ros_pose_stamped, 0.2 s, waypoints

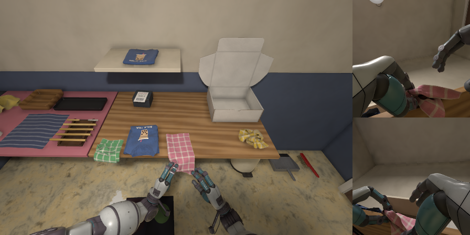R 536 -94 745, 76 65 -5, 4 3 100, 76, tips 21 10 153, 30 106 154, 6 106 154. L 589 11 757, 85 -51 17, 21 3 -98, 0, tips 22 -46 152, 30 -66 154, 5 -64 153. Base. Head 0 43. Camera 166 0 1503, 73 0 -68, 0 -100 0
right_pose: {position: {x: 0.5356, y: -0.0942, z: 0.7451}, orientation: {x: 0.304, y: 0.659, z: 0.625, w: 0.286}}
right_gripper: {position: 0.0757}
right_thumb: {thumb_x: 0.0211, thumb_y: 0.0098, thumb_z: 0.1529}
right_index: {index_x: 0.0298, index_y: 0.1057, index_z: 0.1543}
right_middle: {middle_x: 0.0055, middle_y: 0.1060, middle_z: 0.1543}
left_pose: {position: {x: 0.5895, y: 0.0107, z: 0.7571}, orientation: {x: -0.278, y: 0.582, z: -0.637, w: 0.422}}
left_gripper: {position: 0.0000}
left_thumb: {thumb_x: 0.0217, thumb_y: -0.0459, thumb_z: 0.1523}
left_index: {index_x: 0.0298, index_y: -0.0655, index_z: 0.1541}
left_middle: {middle_x: 0.0053, middle_y: -0.0641, middle_z: 0.1534}
base: {forward: 0.0000, left: 0.0000, turn_left: 0.000}
head: {pan: -0.001, tilt: 0.752}

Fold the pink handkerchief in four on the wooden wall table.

right_pose: {position: {x: 0.5321, y: -0.0972, z: 0.7441}, orientation: {x: 0.304, y: 0.659, z: 0.626, w: 0.286}}
right_gripper: {position: 0.0762}
right_thumb: {thumb_x: 0.0213, thumb_y: 0.0094, thumb_z: 0.1529}
right_index: {index_x: 0.0298, index_y: 0.1059, index_z: 0.1542}
right_middle: {middle_x: 0.0056, middle_y: 0.1062, middle_z: 0.1543}
left_pose: {position: {x: 0.5805, y: 0.0108, z: 0.7672}, orientation: {x: -0.283, y: 0.607, z: -0.635, w: 0.385}}
left_thumb: {thumb_x: 0.0227, thumb_y: -0.0577, thumb_z: 0.1483}
left_index: {index_x: 0.0294, index_y: -0.0577, index_z: 0.1513}
left_middle: {middle_x: 0.0057, middle_y: -0.0608, middle_z: 0.1518}
base: {forward: 0.0000, left: 0.0001, turn_left: 0.000}
head: {pan: -0.003, tilt: 0.752}
